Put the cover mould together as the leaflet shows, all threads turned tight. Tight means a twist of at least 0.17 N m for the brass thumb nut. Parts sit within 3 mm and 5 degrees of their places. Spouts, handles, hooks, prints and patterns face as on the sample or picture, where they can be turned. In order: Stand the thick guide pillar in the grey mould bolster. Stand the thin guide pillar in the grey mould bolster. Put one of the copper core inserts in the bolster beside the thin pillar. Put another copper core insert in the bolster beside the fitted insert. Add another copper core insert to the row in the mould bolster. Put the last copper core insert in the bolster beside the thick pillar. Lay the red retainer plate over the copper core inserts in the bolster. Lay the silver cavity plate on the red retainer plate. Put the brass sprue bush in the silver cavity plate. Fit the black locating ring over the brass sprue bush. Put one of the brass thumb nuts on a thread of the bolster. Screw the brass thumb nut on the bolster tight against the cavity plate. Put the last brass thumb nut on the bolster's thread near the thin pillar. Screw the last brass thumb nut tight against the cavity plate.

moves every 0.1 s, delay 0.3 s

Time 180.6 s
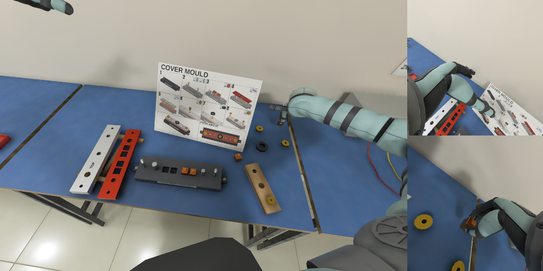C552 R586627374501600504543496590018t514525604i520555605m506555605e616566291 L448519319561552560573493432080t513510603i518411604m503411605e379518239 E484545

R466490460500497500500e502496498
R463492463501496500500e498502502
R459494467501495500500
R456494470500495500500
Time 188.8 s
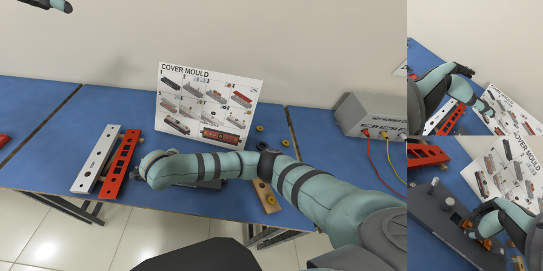C552 R478633319500600503511497599025t513520604i520558605m505558605e549600303 L448519318561552560573493432080t513510603i518411604m503411605e379517239 E484545

R501499499t500503500i500496500m500495500
Rt500503500i500496500m500495500
Rt500503500i500496500m500495500
Rt500503500i500496500m500495500
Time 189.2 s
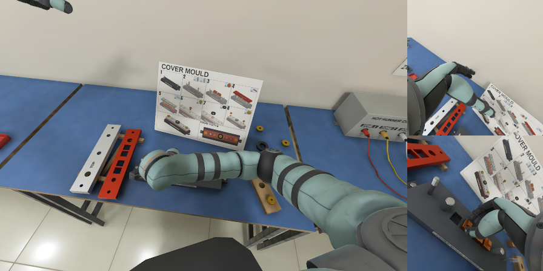C552 R478633319500600503511497599015t513524604i520553605m505551605e549600303 L448519318561552560573493432080t513510603i518411604m503411605e379517239 E484545

Rt500504500i500496500m500500499
Rt500504500i500496500m500501499
Rt500504500i500501500
Rt500504499i499497499m500495499
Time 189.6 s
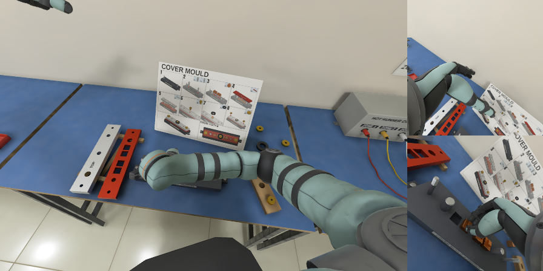C552 R478633319500600503511497599008t513527604i520549605m506548606e549600303 L448519318561552560573493432080t513510603i518411604m503411605e379517239 E484545

Rt500505498i499496498
Rt500505498i499494498
hold
Ri499496499
hold
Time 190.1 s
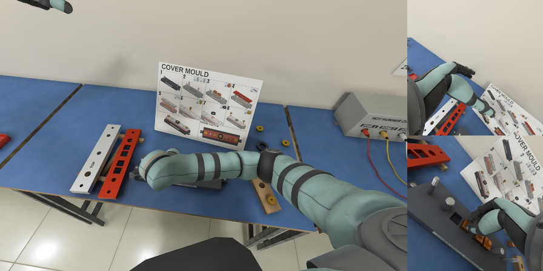C552 R478633319500600503511497599004t513530604i520547605m506547605e549600303 L448519318561552560573493432080t513510603i518411604m503411605e379517239 E484545

hold
R501501498t501505499
R501504498
R501506498
R501508498
R501509498
R501511498t501508497m499495498
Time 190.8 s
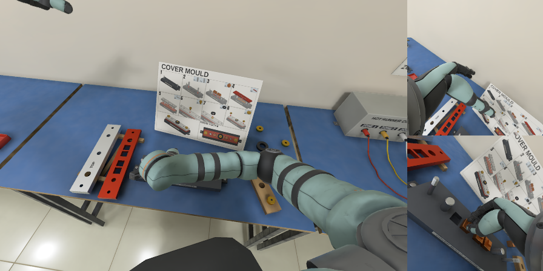C552 R478633319500600504511496599004t513530604i520547605m506547605e549600303 L448519318561552560573493432080t513510603i518411604m503411605e379517239 E484545

hold
Rt501511496i499495498m499494498
hold
Rt501513496i499494498m500494498
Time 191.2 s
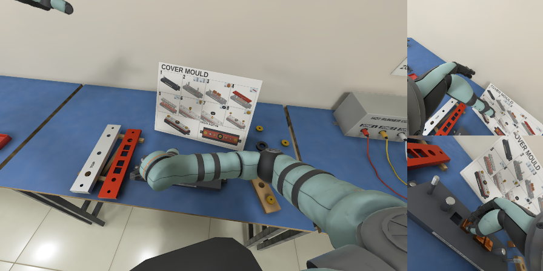C552 R477634320499600505511495599005t513529604i520546605m506546605e548600304 L448519319561552560573493432080t513510603i518411604m503411605e379518240 E484545

R501510497
R501507498t501514496i499493498m500493498
R501505498499500499500t501515495m500493497
R501502499t502516494i499492497e500498502
R501499499t501513496i499494498m499494497
Rt500504499i499498499m499498499
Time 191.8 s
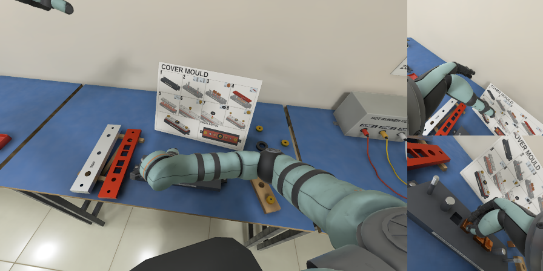C552 R477634320500600504511496599005t513529604i520546605m505546605e548600304 L448519319561552560573493432080t513510603i518411604m503411605e379518240 E484545

Rt500498500i500502500m500501500
Rt500498500i500503500m500502500
Rt500497500i500503500m500502500
Rt500497500i500503500m500503500
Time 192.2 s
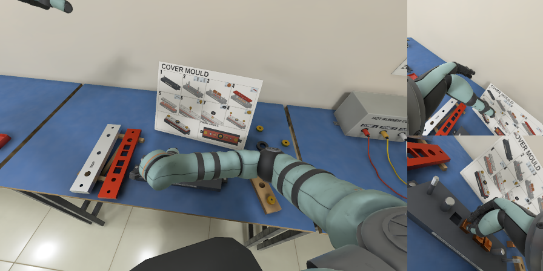C552 R478633319500600504511496599003t513530604i520545605m505546605e549600303 L448519319561552560573493432080t513510603i518411604m503411605e379517240 E484545

R501499500t500495500i500506500m500507500
Rt500497500m500508500
Rt500499500
Rm500502501
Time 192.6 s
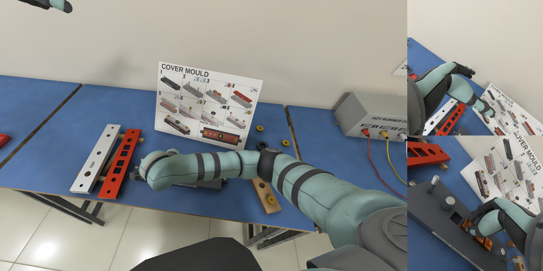C552 R478633319500600504511496599010t512526604i520549605m505548605e549600303 L448518318561552560573493432080t513510603i518411604m503411605e379517239 E484545

R501498499
R503493499500499500500
R506488500500496500500t500497501i500504501m500503500
R512485503500491500500t500491501i500509501m500508500
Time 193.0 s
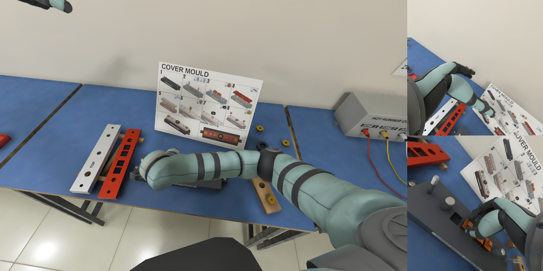C552 R478633319500600504511496599018t512523604i520554605m505555605e549600303 L448518318561552560573493432080t513510603i518411604m503411605e379517239 E484545

R518485504500486500500t500492500i500509500m500508500
R522489504500483500500
R522493504499483500500
R521494505499483500500
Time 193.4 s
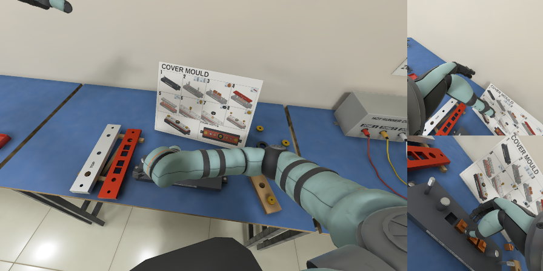C552 R480629320500600504504496600025t512521605i520558606m505558605e553598305 L448519318561552560573493432080t513510603i518411604m503411605e380517239 E484545

R520495505500483500500e536480504
R519497504500483500500e535480502
R518497504500482500500
R518498504500482500500
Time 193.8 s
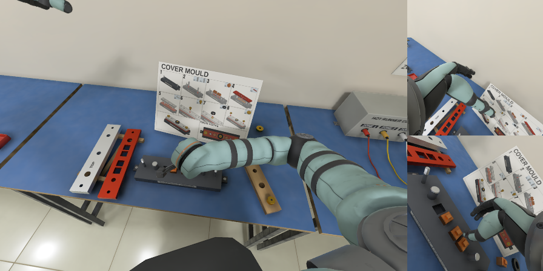C552 R489626322499600503478497597035t512516604i520564605m505564606e569591309 L448518318561552560573493432080t513510603i518411604m503411605e379517239 E484545

R518498504499483500500
R518498503499483500500
R518498504500483500500
R518499504500482500500
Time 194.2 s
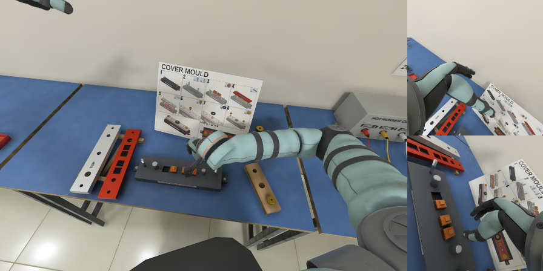C552 R497625325499600504452496588036t512515604i520564605m505564606e584582309 L448519318561552560573493432080t513510603i518411604m503411605e379518239 E484545

R517499503500482500500
R517499503499483500500
R517499503499483500500
R517499504500482501500
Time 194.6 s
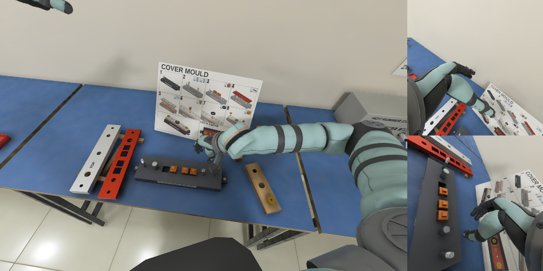C552 R505625327498600503430497572036t512515604i520564605m505564606e597575306 L448519318561552560573493432080t513510603i518411604m503411605e379518239 E484545

R518499504500482501500
R518499503500482500500
R517498504500482500500
R517499504500483500500
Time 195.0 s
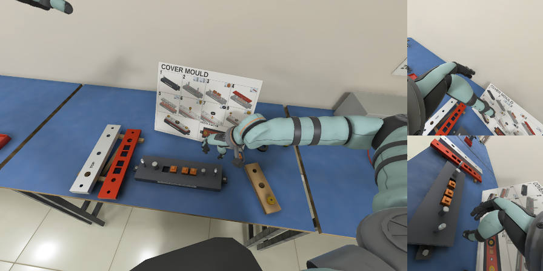C552 R513625329497600502414497550036t512515604i520564605m505564606e605566302 L448519319561552560573493432080t513510603i518411604m503411605e379518239 E484545

R518499504500483499500
R518499504500482499500
R518499504500482500500
R519500504500482500500
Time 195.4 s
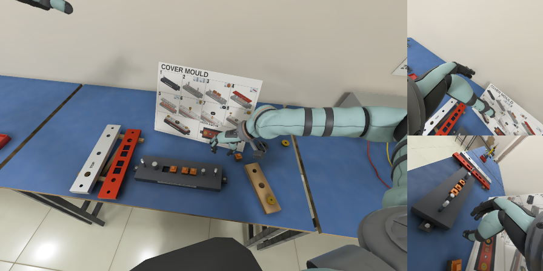C552 R521625331496600501403496526036t512515604i520564605m505564606e609558300 L448519319561552560573493432080t513510603i518411604m503411605e379517239 E484545

R519500504500482500500
R519500504500482500500
R519501503500483500500e499502501
R515502502500487500500
